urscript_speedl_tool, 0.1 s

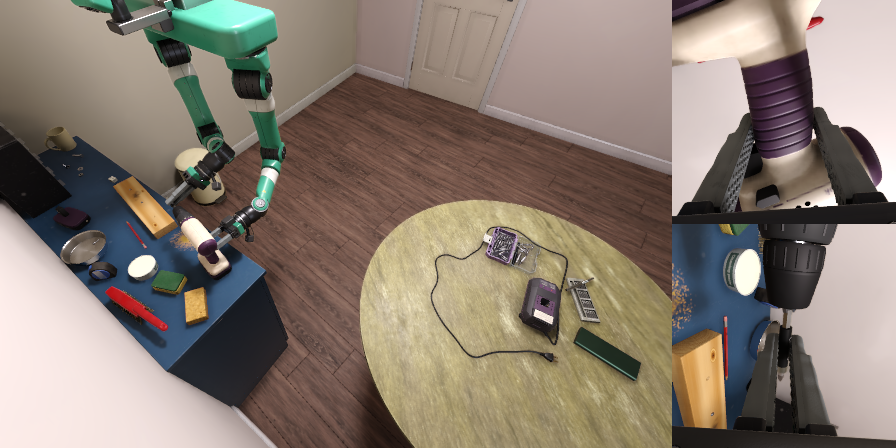R -572 773 715, -72 40 -57, -25 -91 -32, 10. L -450 848 574, -63 -3 -77, 75 -25 -61, 51. Base. Camera 1017, -1 78 62, 100 2 0

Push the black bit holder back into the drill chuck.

speedl(in_tool([0.022, 0.000, -0.002, 0.00, 0.00, 0.00]), a=5) # right
rq_move(253) # right
speedl(in_tool([0.000, 0.000, 0.000, 0.00, 0.00, 0.00]), a=5) # left
rq_move(124) # left
set_base([0.000, 0.000, 0.00])
